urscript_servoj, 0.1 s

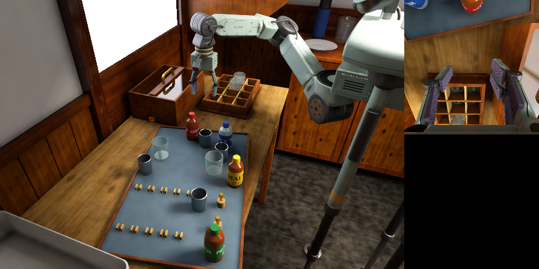R joints 40 115 -73 101 -62 100 -35, 659 129 148, -1 -1 -100, 98 21 -1, 68. Torso joints 585. Base. Camera 120 952 665, 45 -67 -59, -83 -55 -1
servoj([0.6996, 2.0085, -1.2823, 1.7605, -1.0753, 1.7535, -0.6114])
rq_move(111)
set_torso([0.585])
set_base([0.000, 0.000, 0.0000])

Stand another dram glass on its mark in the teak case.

servoj([0.5496, 2.0121, -1.3072, 1.6925, -1.0890, 1.7565, -0.5345])
set_base([0.000, 0.000, 0.0001])
